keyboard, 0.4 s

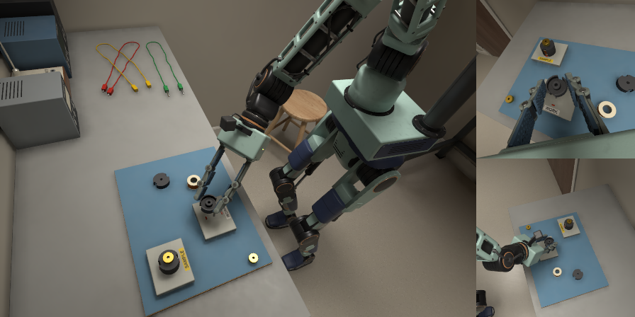R 5 542 334, -41 70 -59, -83 -1 55, 41. Camera 645, 9 76 64, 99 -12 0

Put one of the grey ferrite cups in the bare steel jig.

> d9 f4 w1 q2 x9
